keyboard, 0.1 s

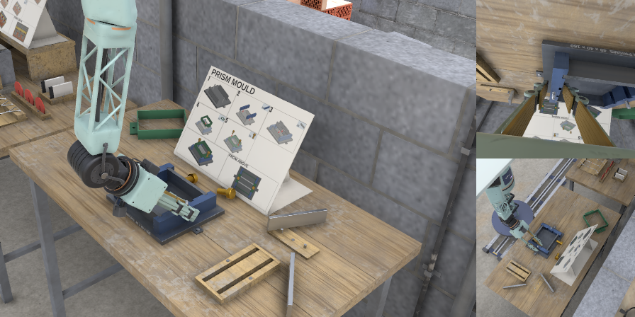R -99 862 1156, 52 70 49, -68 -1 73, 43. Base. Camera 912, 3 52 85, 100 -5 0

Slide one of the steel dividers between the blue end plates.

> d1 r15
